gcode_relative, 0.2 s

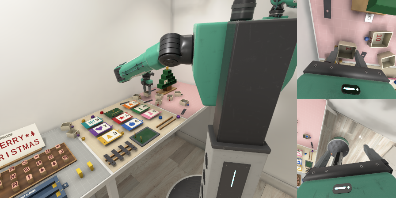R 492 -303 1244, 0 0 -100, 0 -100 0, 110. L 626 501 818, 0 1 -100, -60 -80 -1, 55. Base. Camera -631 201 1366, 88 20 -43, 20 -98 -6

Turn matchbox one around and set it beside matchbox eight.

T2 G91 G1 X-2.1 Y-0.8 Z26.3 A-0.4 B0.3 C0.4 S51.8
